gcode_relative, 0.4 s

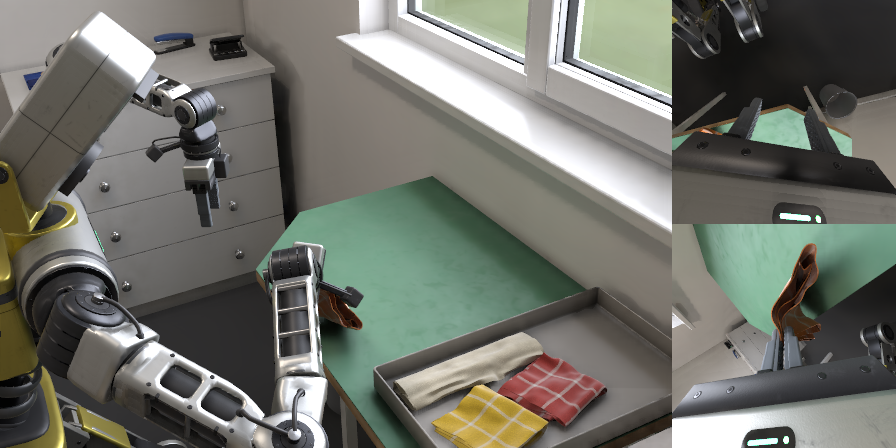R 426 -60 115, 38 63 -68, -46 -51 -73, 4. L 343 225 150, 0 0 -100, 50 87 0, 60. Base. Camera 22 -1078 875, 35 79 -50, 90 -43 -5

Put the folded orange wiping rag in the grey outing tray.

T1 G91 G1 X10.9 Y5.7 Z29.0 A-5.0 B5.8 C-0.2 S0.4
